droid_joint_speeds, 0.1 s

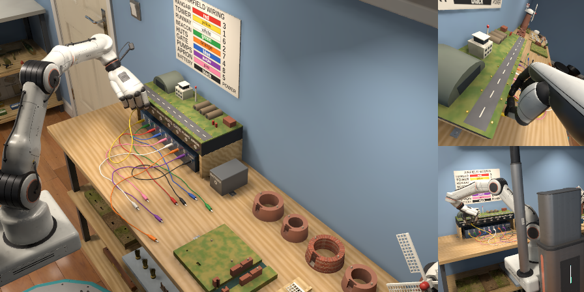R joints -38 36 69 -70 109 103, 650 308 120, 25 0 -97, -1 -100 0, 0, tips 23 53 155, 26 77 158, 10 63 89, -14 61 80, -32 60 72. Torso joints 408. Base. Camera -134 -1266 1181, 48 65 -59, 80 -60 0

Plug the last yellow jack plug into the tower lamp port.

[0.02, 0.05, -0.08, -0.01, 0.02, -0.04, 1.00, 0.000, 0.000, 0.000, 0.000, 0.000, 0.000, 0.000, 0.000, 0.000, 0.000, 0.000, 0.000, 0.000, 0.000, 0.000, 0.000, 0.000, 0.000, 0.00]
